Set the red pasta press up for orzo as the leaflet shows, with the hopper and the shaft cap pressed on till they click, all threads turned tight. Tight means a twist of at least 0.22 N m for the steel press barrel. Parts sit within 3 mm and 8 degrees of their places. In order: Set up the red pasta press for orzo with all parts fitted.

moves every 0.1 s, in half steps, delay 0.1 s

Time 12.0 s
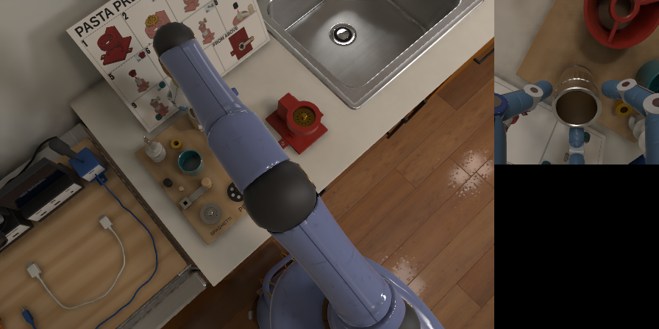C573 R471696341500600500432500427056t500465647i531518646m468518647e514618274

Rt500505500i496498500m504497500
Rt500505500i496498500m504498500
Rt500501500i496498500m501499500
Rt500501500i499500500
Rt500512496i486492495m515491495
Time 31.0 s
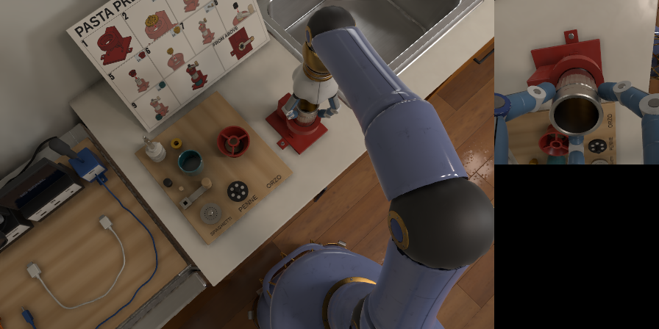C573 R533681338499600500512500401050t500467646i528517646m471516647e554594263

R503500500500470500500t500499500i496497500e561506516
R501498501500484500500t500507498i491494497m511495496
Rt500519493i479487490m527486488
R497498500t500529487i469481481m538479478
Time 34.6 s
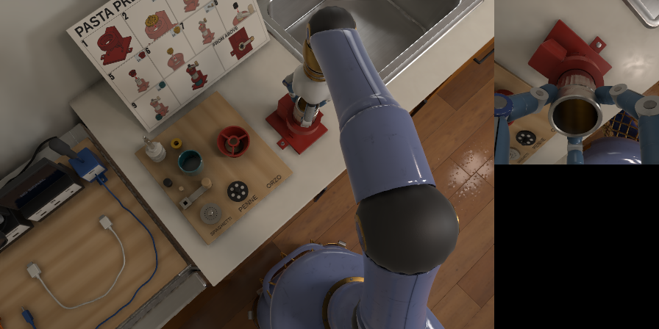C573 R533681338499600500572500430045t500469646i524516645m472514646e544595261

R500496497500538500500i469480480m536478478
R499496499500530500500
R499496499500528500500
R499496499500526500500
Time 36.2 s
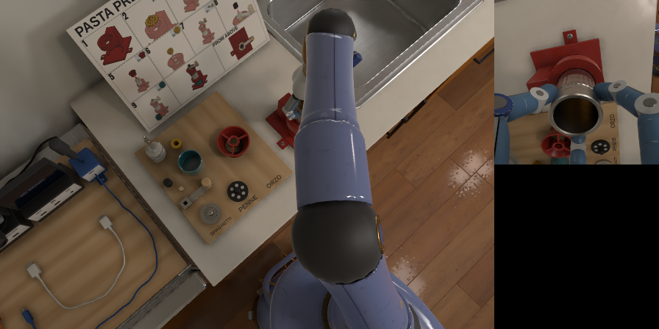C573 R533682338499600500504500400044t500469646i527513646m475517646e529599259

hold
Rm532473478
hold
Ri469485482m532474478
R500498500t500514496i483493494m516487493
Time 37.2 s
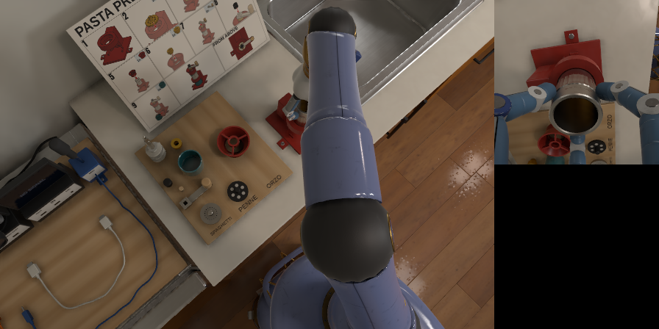C573 R533681338499600500506500400050t500466646i528515646m471518647e530598259

R501482499t500494500i506504500m494502499e493502496
R501454499t500497501i502502501m498500500e485504489
R496432499500498500500t500505501i494498501m506496500e490500488
R490422499500496500500t500511501i490495501m509494501
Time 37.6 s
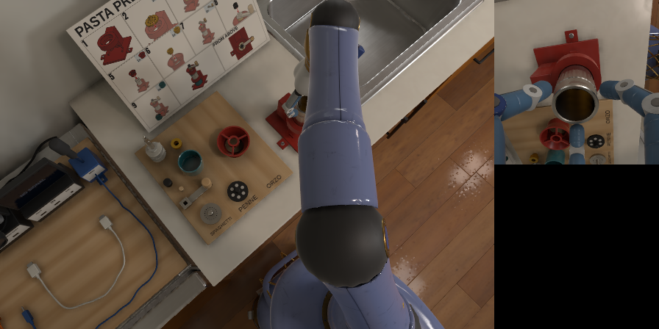C573 R533673338499600500506500400055t500464646i530517647m469518646e529598257

R470436494500484500500t500511500i489494500m510494500
R440464488500468500500t500511500i495497500m506496500
R409486480499454499500t500505500i495497500m505497500
R389498475499442499500t500501500i498499500m501499500
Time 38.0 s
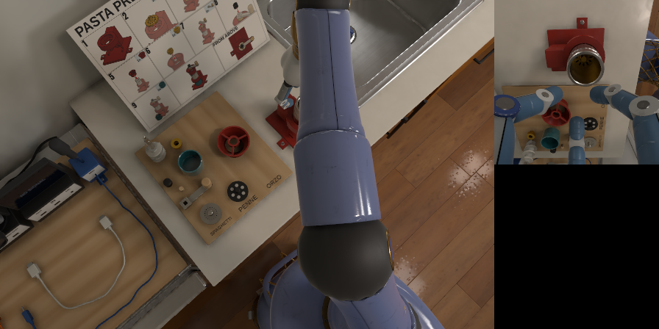C573 R521664335499600500527500404032t500477647i521512647m479512647e528597254

R377502473500436500500t500506498i489494496m510494497
R375504473500436500500t500502500i499499500m502499500
R375506473499436501500t500505498i494496497m507496497
R377508473499436501500t500498501i504502501m497502501
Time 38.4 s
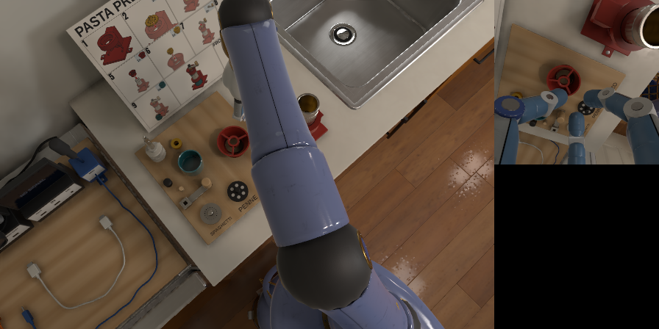C573 R495664329500600500568500426022t500480646i516509646m484509646e522600253

R377506473501434501500i503502501
R375506473501434501500
R377506473499436501500
R376508474499436501500
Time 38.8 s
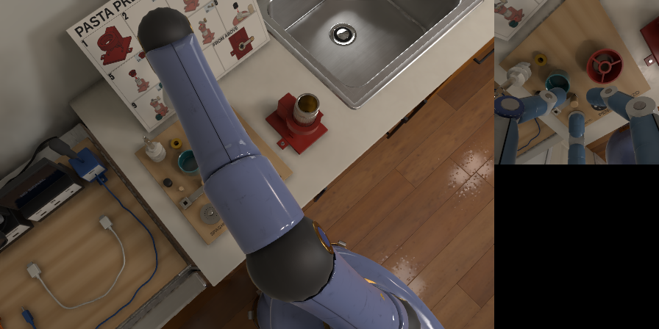C573 R466666322501600500596499472027t500478646i518511646m481511646e513607255

R383508476500440503500
R396508477501446501500
R424514484501460501500
R456528492499476501500
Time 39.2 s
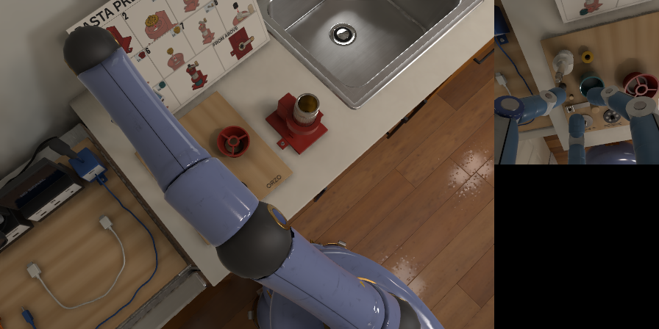C573 R447669318501600501600499506027t500478647i518511646m481511646e504618261

R480526498499490501500
R494512500
R500502500
hold
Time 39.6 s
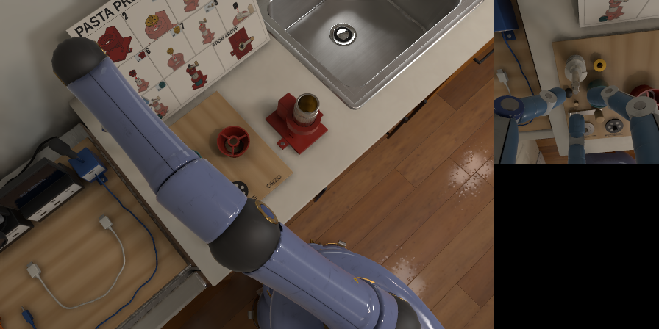C573 R445671318500600500600500509027t500478647i518511646m481511646e502620262

hold
hold
R497516503
R496536504
R497552503499498501500
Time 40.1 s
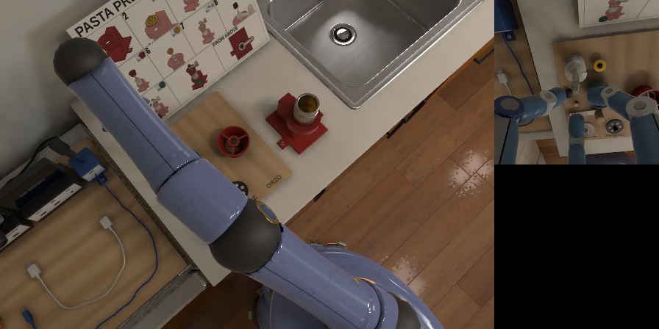C573 R445674318500600500600500509027t500478647i518511646m481511646e502621261

R499554501t500503500i498499500m502499500
R500548500t500505500i496498500m504498500
R500538500t500505500
R500522500t500505500i496497500m504498500
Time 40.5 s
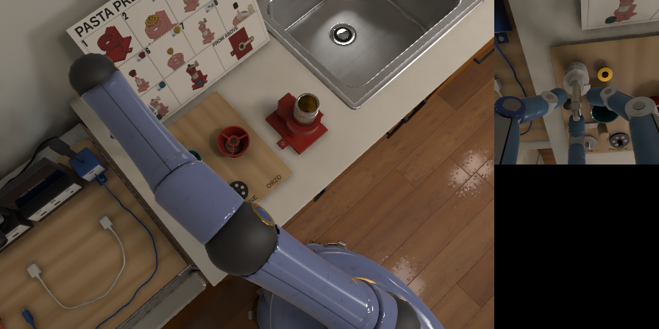C573 R444684318500600499600500510021t500482647i516510647m483510646e501621260

Rt500505500i496497500m504498500
Rt500505500i496497500m504498500
Rt500505500i496498500m504497500
Rt500505500i495498500m504497500
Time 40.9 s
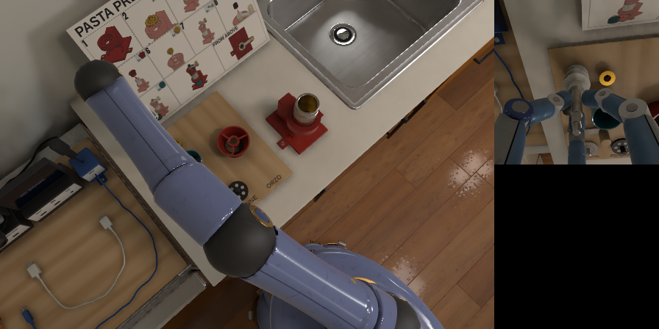C573 R444686318500600500600501510010t500488647i511506647m488507647e501621260

Rt500500499i495498500m500499500
Rt500504498i495497497m505497497
Rt500510495i488493492m513492492
Rt500513493i487492490m516491490
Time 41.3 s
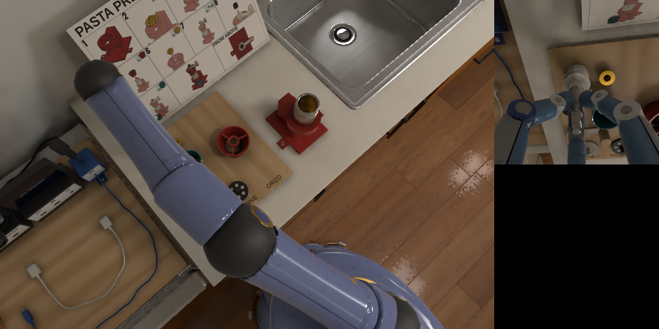C573 R444686318500600500600500510008t500489647i510506647m488507647e501621260

Rt500511494m515492491
R500482500
R500454500
R511422502
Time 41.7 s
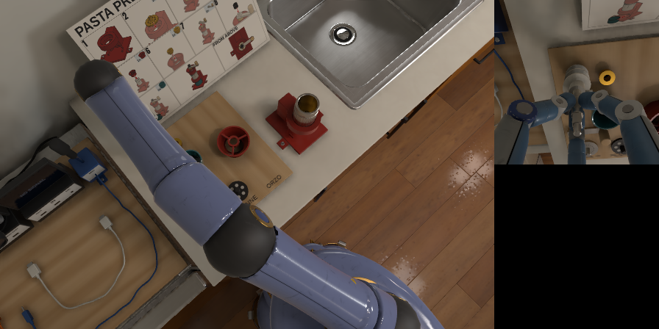C573 R444682318500600500600501510006t500490646i510505646m489507646e501621260

R527400506t500511494i486492491
R554400512t500513493i484491490m517490489
R584422518t500514492i482490488m519489487
R610444523t500515492m520488487e552440477
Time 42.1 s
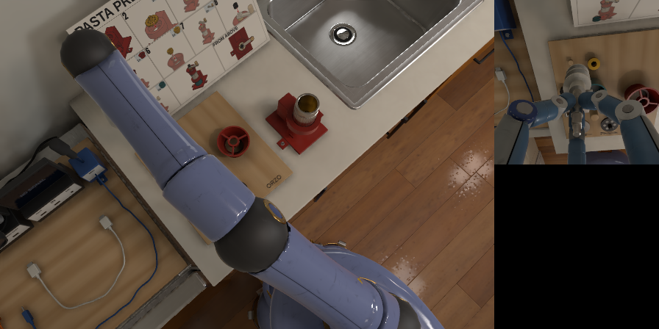C573 R455663321499600500600501510006t500490646i509505646m489507646e508613261

R623460524e556442475
R624468525
R627472528
R627472528
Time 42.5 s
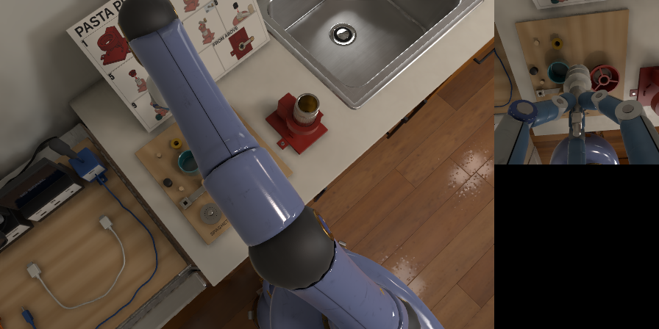C573 R481656327499600500600501510006t500490646i509505646m489506646e521602256

R628472527500500497500
R628472527
R625472527
R625476527
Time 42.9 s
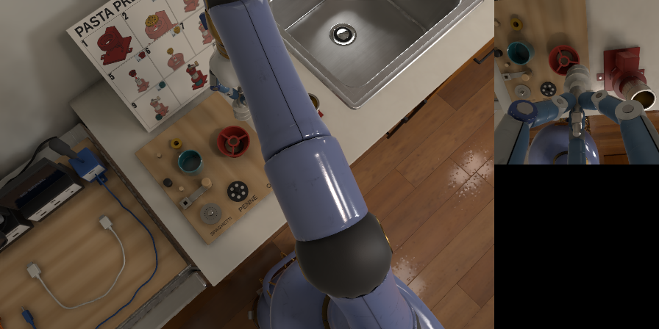C573 R504651332499600500600501510006t500490646i509505646m489506646e533596256

R624484526
R610492523
R584498518
R550502511
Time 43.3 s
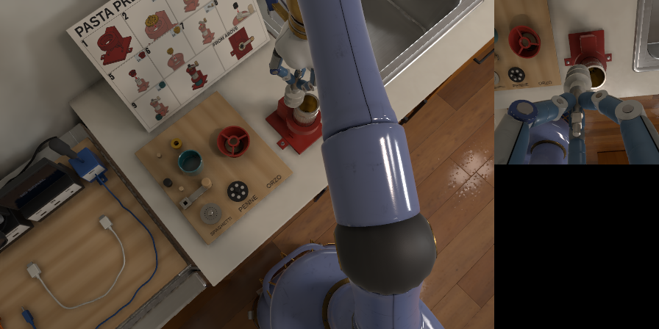C573 R529648337499600500600501510006t500490646i509505646m489506646e540594257

R521500504
R504500501501500499500
hold
hold
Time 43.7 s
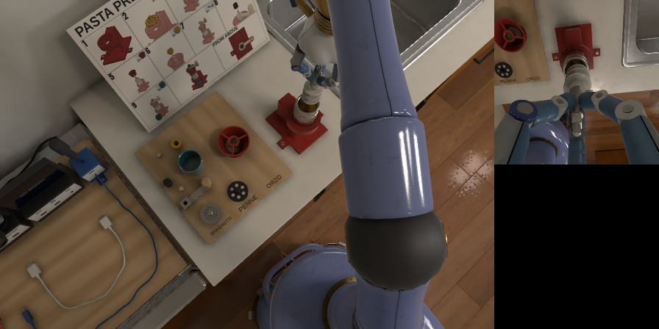C573 R533648338500600500600500510006t500490646i509505646m489506646e541594258

R497512500497498497500
R493524502494498497500
R494530503
R499532501
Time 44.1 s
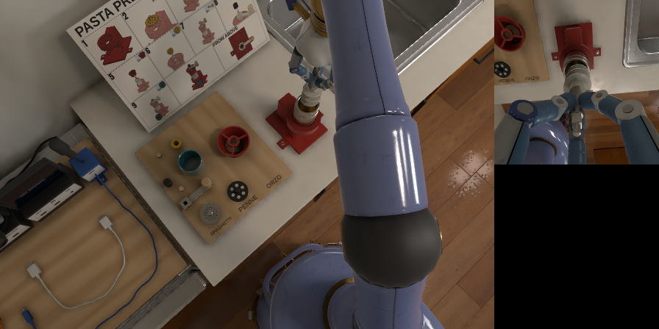C573 R532653338501600498599499511006t500490646i509505646m489506646e539595259

R501544499
R500556500
R500562500
R500558500500500500500
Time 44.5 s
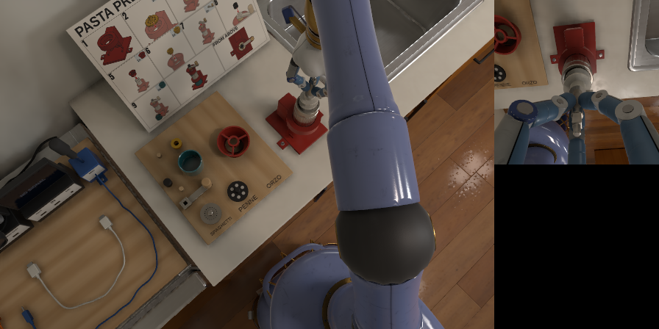C573 R532662338501600497599499511006t500490646i509505646m489506646e538596259

R501544499
R501530499
R500514500
hold
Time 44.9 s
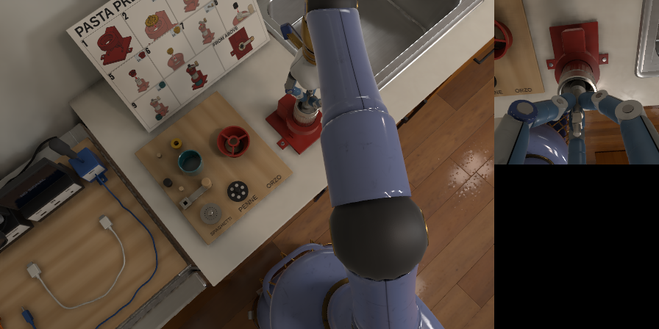C573 R532671338501600497599499511006t500491646i509505646m489506646e537596260

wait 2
Rt500507496i490495494m511494494
R500498500t500501500i499500500m501500500
Rt500499500i501500500m499500500
R500494500
R500474500t500499499i500500499m500500499
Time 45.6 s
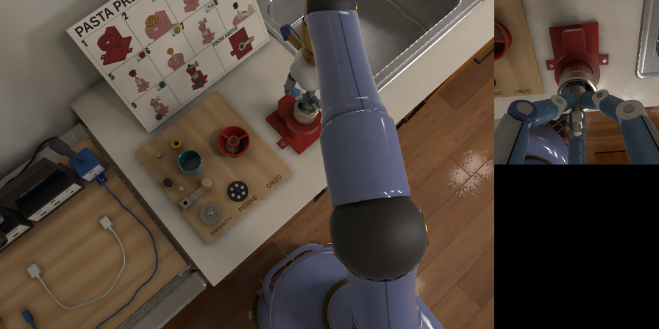C573 R532671338501600497599499511010t500489647i511506647m488508647e537596260

R500448500t500499499i501501499m499500499
R501430499t500492500i506504500m494504500
R497428497t500486500i513508500m487507500
R481450494t500482500i516509500m485509500
